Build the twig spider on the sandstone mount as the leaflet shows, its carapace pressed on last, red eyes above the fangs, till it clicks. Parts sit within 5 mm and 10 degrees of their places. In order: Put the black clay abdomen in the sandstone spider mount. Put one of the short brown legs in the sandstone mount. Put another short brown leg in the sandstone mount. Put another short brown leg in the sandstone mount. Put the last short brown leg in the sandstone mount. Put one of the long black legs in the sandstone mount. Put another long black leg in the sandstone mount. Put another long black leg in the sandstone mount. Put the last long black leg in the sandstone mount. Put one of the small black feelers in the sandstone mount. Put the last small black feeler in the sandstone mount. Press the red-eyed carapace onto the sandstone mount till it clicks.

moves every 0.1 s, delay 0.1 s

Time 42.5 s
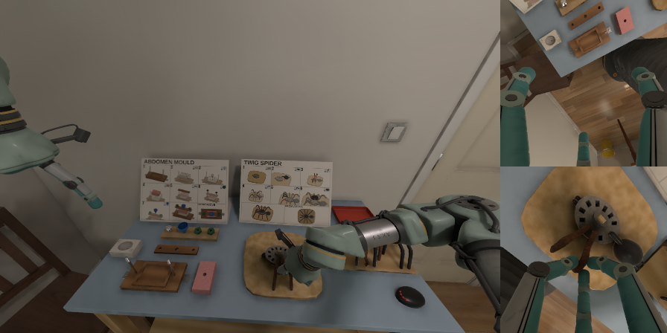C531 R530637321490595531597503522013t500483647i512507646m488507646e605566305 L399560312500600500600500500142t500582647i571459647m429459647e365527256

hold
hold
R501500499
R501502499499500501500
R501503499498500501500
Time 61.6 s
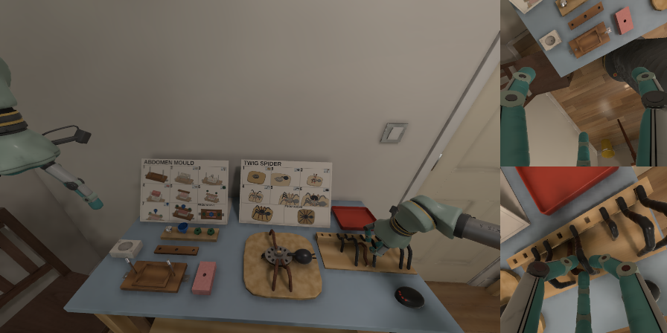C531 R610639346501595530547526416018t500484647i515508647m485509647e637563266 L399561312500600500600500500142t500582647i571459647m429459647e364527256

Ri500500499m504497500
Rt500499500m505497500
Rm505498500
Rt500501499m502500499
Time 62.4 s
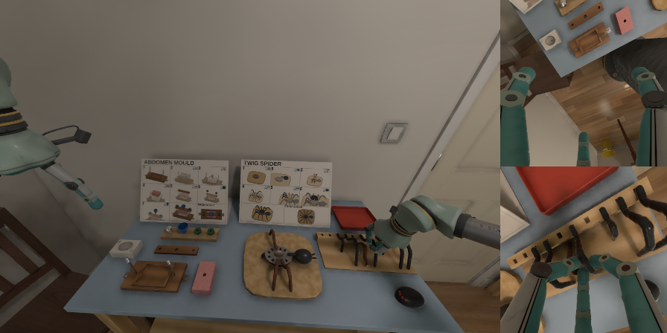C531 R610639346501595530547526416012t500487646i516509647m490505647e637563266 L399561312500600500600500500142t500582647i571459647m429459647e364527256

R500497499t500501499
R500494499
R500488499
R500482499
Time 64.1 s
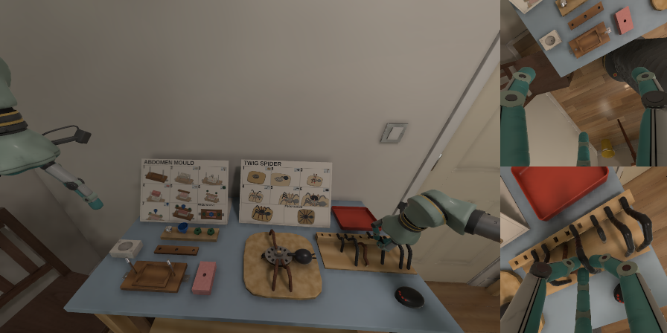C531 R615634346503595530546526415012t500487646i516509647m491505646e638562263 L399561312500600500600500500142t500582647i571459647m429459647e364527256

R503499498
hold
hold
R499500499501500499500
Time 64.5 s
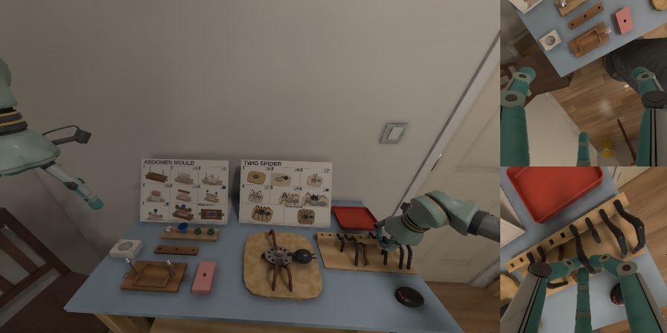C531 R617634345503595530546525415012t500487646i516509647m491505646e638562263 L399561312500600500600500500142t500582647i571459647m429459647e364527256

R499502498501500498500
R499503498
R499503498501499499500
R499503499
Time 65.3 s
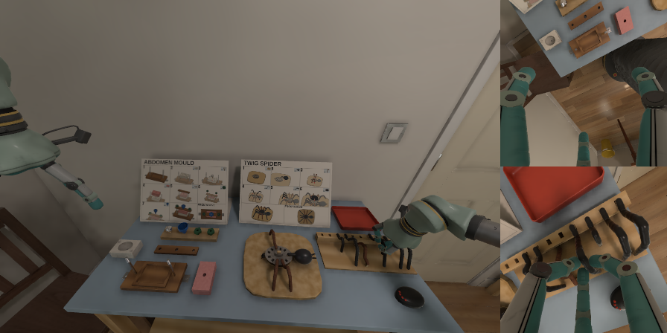C531 R617637345505595532547526416012t500487646i516509647m491505646e638563263 L399561312500600500600500500142t500582647i571459647m429459647e364527256

R500500499
hold
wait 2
R499501499
R499502499m502500499
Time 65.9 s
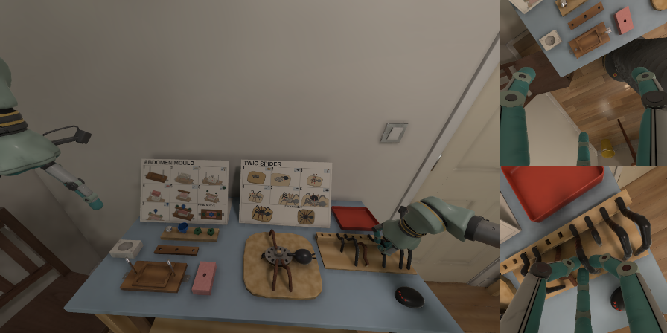C531 R617638345505595531547526416012t500487646i516509647m491505646e638563263 L399561312500600500600500500142t500582647i571459647m429459647e364527256

R500502499t500498500i499500499m499502499
Rt500492501i503502500m492505500
Rt500489501i505504500m488508501
Ri505504500m489507501
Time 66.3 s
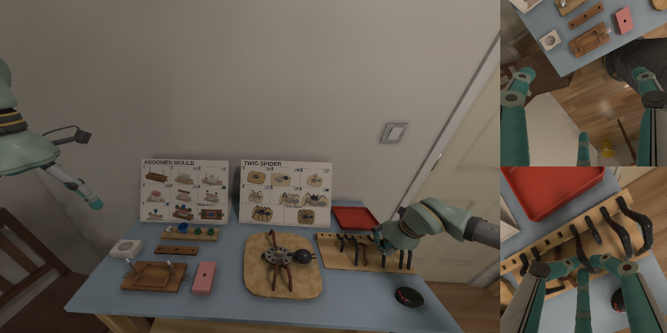C531 R617639345505595532547526416015t500484646i517509646m489506646e638563263 L399561312500600500600500500142t500582647i571459647m429459647e364527256

Rt500495500
Ri502501500
R499499499m499501500
hold
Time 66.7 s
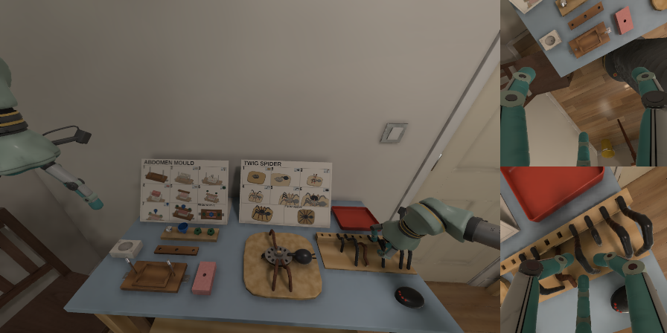C531 R617639345505595531547526416034t500475647i521513646m478513647e638563263 L399561312500600500600500500142t500582647i571459647m429459647e364527256

R499497499
R498494499500501500500
R497486500500506500500
R496480500499513500500t500505500i497498500m504498500
R493482501497525500500i496498500m505497500
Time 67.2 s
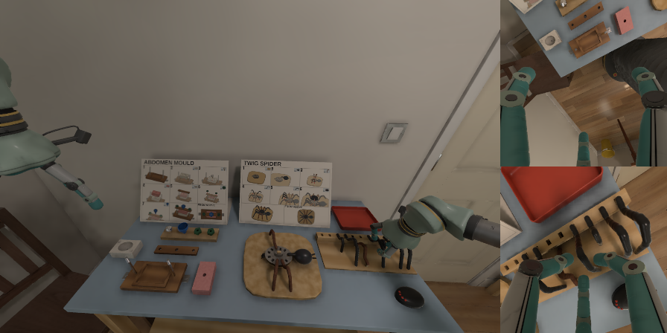C531 R616637345506595531544526414034t500475647i521513646m478513647e638562263 L399561312500600500600500500142t500582647i571459647m429459647e364527256

R491490502495536500500t500505500i496498500
R488497504494546500500t500503499i497498499m503498499
R488499504493552501500t500503499i497498499m503498499
R487500504493555502500t500501500i499499500m501500500
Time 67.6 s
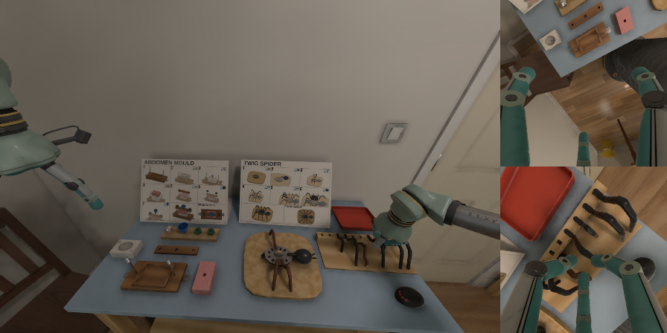C531 R613633346517596520502520402023t500481646i517510646m483510646e635561271 L399561312500600500600500500142t500582647i571459647m429459647e364527257

R488499504494556503500t500499501e476499537
R488499504495556504500e478500533
R489499503496556505500t500499500m499500500
R489499503497556506500
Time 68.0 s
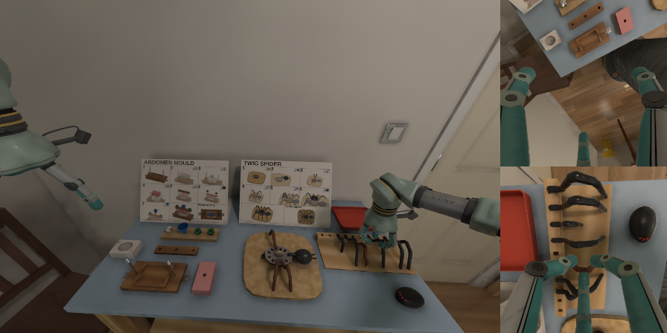C531 R609634347520598500439512422022t500481647i517510646m484510647e627561283 L399561312500600500600500500142t500582647i571459647m429459647e364527256

R489500503498555507500
R490500503499552507500
R492500502500548506500
R494499501500537504500
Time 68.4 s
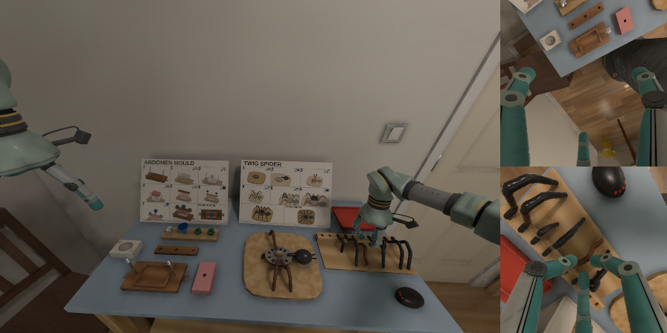C531 R605634348507599488403504476023t500480647i517510646m483510646e623564288 L399561312500600500600500500142t500582647i571459647m429459647e364527256

R496499500500525503500
R497499500500513502500
hold
hold
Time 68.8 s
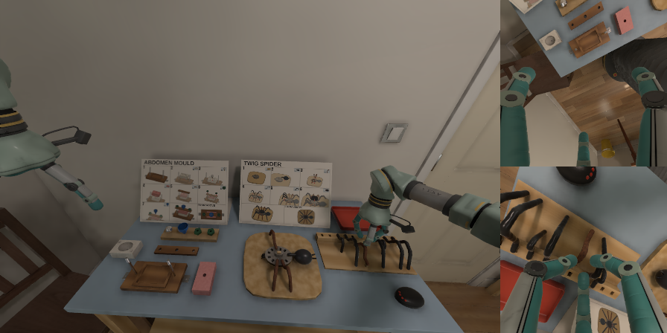C531 R603634349500599486400500506023t500480647i517510646m483510646e623566289 L399561312500600500600500500142t500582647i571459647m429459647e364527256

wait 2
R500501499
R500505498
R500510498
R500514498
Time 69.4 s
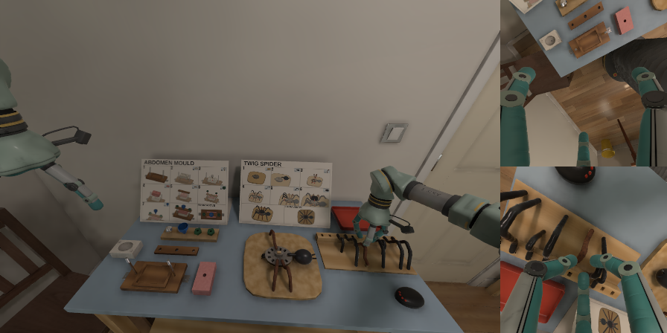C531 R603635349499599486400500506023t500480647i517510646m483510646e623566289 L399561312500600500600500500142t500582647i571459647m429459647e364527256

R500516498
R500515499
R500511499
R500507499
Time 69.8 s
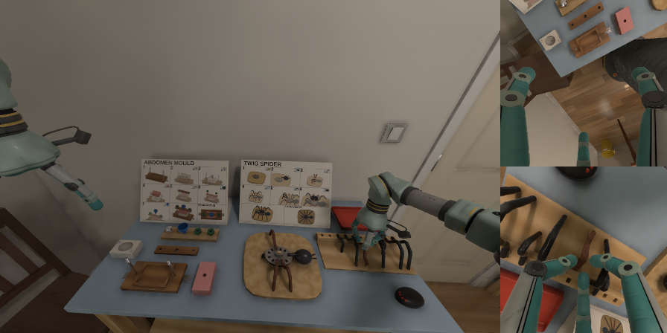C531 R603641348499599486400500506023t500480647i517510646m483510646e622569289 L399561312500600500600500500142t500582647i571459647m429459647e364527256

R500503499
hold
hold
Rt500504500i497498500m503498500
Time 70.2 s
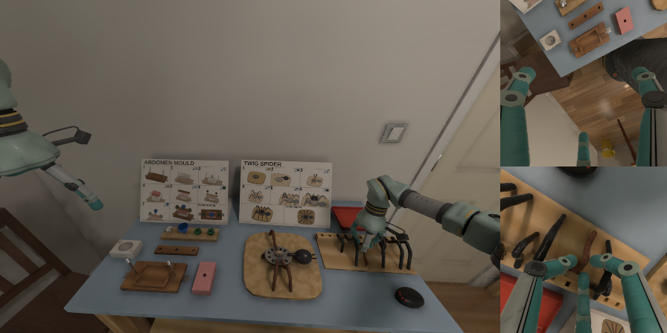C531 R603643348499599486400500506023t500480647i517510646m483510646e622571289 L399561312500600500600500500142t500582647i571459647m429459647e364527256

Rt500505500i496498500m504498500
Rt500505500i496498500m504498500
Rt500501500i499500500m504498500
Rt500502499i498498499m502499499
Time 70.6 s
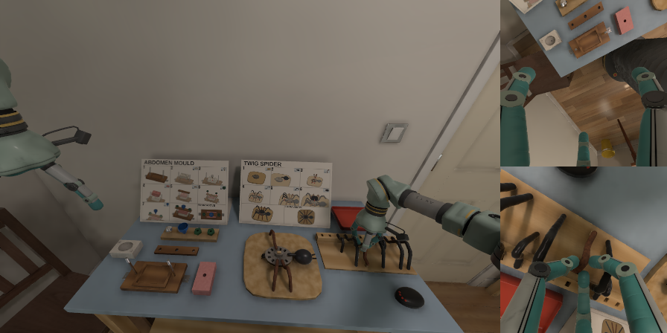C531 R603643348499599486400500506016t500484647i514509647m486508647e622571289 L399561312500600500600500500142t500582647i571459647m429459647e364527256

Rt500503498i497497498m502498498
Rt500504498
R500496499m501498499
R500493499t500503499
R500487499
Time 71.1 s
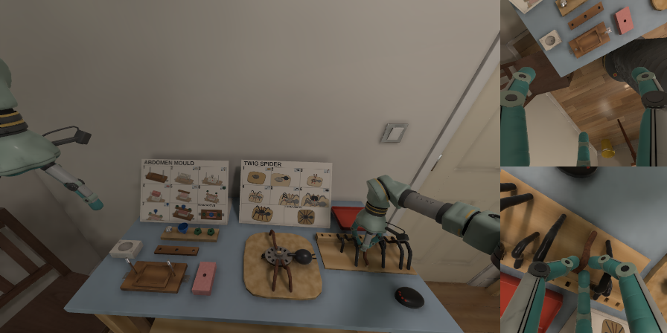C531 R603643348499599486400500506015t500484646i513508646m488508646e622571289 L399561312500600500600500500142t500582647i571459647m429459647e364527256

R500482499
R500470499
R499462498
R499461499
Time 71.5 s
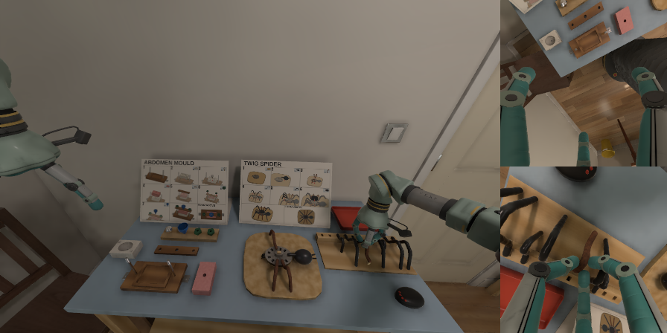C531 R603637348499599486400500506015t500484647i513508646m488508646e622568289 L399561312500600500600500500142t500582647i571459647m429459647e364527256

R500468498
R500481499
R500491499t500504499i499497499m500498500
R500497499
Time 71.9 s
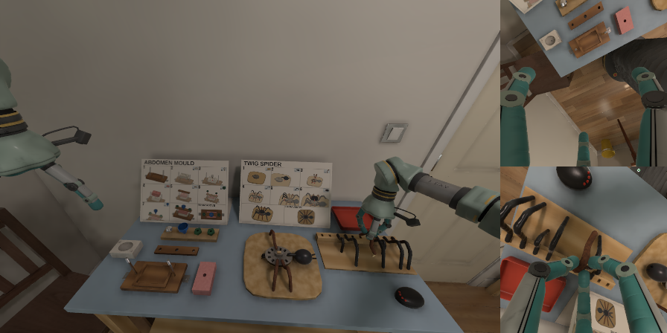C531 R603626348499599487400500506015t500484647i513508646m488508646e623562288 L399561312500600500600500500142t500582647i571459647m429459647e364527256

hold
hold
R492499500
R482498502499501500500
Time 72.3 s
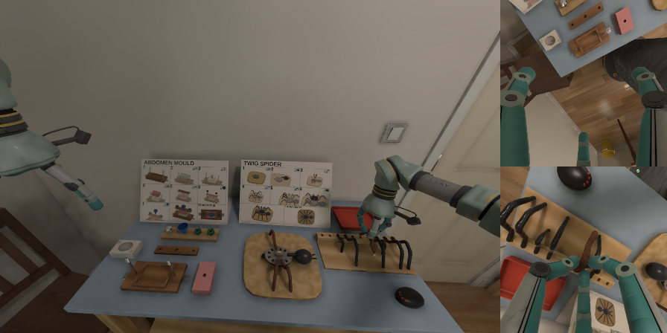C531 R603626348499599486400500506015t500484647i513508646m487508646e623561288 L399561312500600500600500500142t500582647i571459647m429459647e364527256

R463498506498503500500
R446497509497505500500
R432497511497506500500
R425497512496506500500
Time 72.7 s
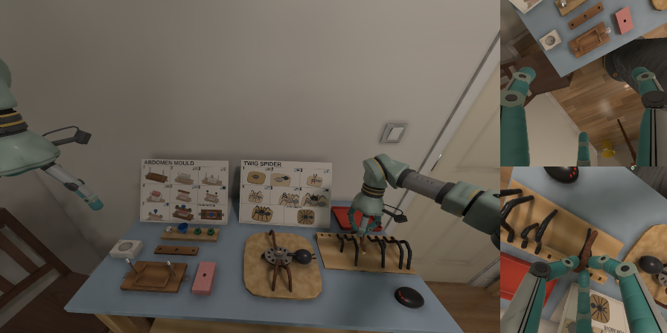C531 R593625350499599485400500509015t500484647i513508646m488508646e618562293 L399561312500600500600500500142t500582647i571459647m429459647e364527256

R422497513496506501500
R421496513496506501500
R421496513496507501500
R422497513496507501500
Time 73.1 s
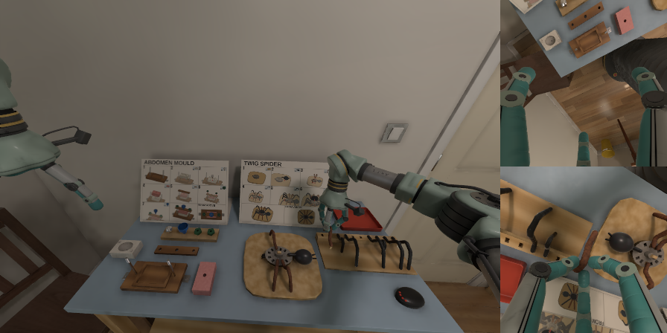C531 R566625355497598480401501516015t500484647i513508646m488508646e604563306 L399561312500600500600500500142t500582647i571459647m429459647e364527256

R426499512496506501500
R432502511497506501500
R448513508498504501500
R465524505498503501500
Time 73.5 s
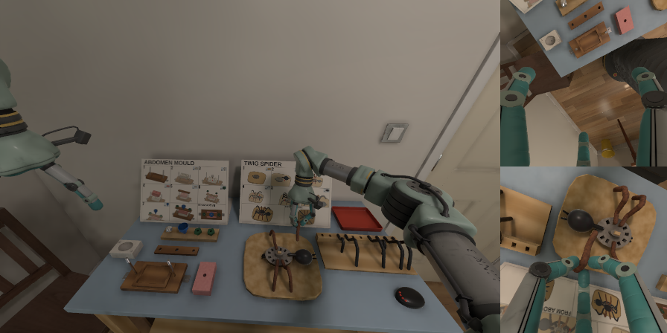C531 R539624359495597475403501524015t500484647i513508646m488508646e583564316 L399561312500600500600500500142t500582647i571459647m429459647e364527256

R483528501
R494524500
R500514499
hold
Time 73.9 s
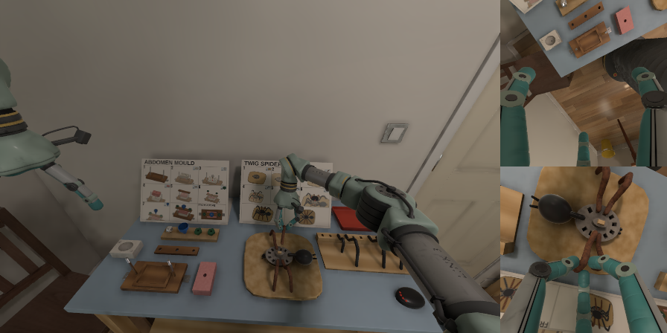C531 R530633360494596473404501526015t500484647i513508646m488508646e574570318 L400561312500600500600500500142t500582647i571459647m429459647e365527256

hold
R501498498501500500500
hold
hold
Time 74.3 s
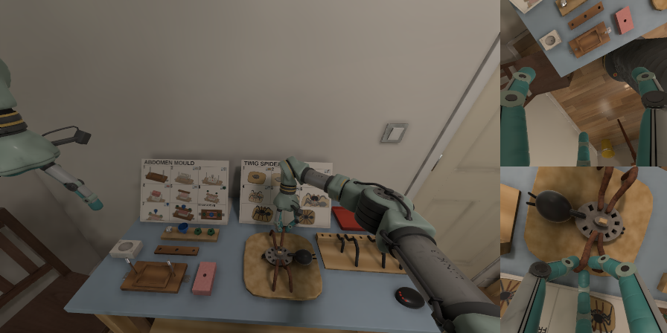C531 R530635361494596473403501526015t500484647i513508646m488508646e574571318 L399561312500600500600500500142t500582647i571459647m429459647e364527256

R501499499
hold
R501500498500501500500
R502502498501502501500
R502504498
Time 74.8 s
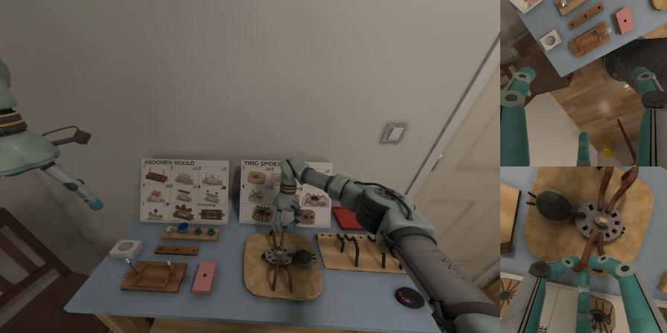C531 R530635361494596474404501526015t500484647i513508646m488508646e574571318 L399561312500600500600500500142t500582647i571459647m429459647e364527256

R502506498
R501507498
R501506499
hold
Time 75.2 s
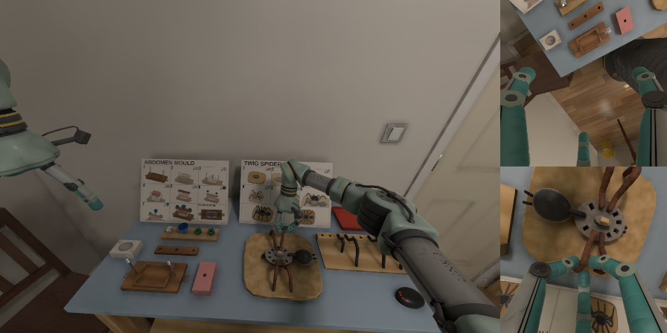C531 R530637360492596475404500528015t500484647i513508646m488508646e575573317 L399561312500600500600500500142t500582647i571459647m429459647e364527256

R501501499
hold
hold
hold
